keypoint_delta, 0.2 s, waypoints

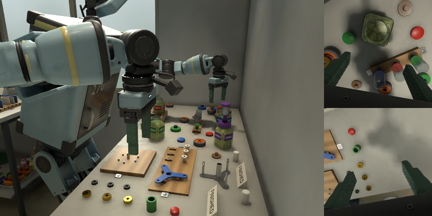R -50 228 507, 0 100 1, -24 1 -97, 80. L 303 329 1277, -1 100 -1, -77 -2 -63, 92. Base. Camera 494, 0 28 96, 100 0 0

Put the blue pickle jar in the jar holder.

R499499502501502497501500497 L509501494502501504505497500 B501500500
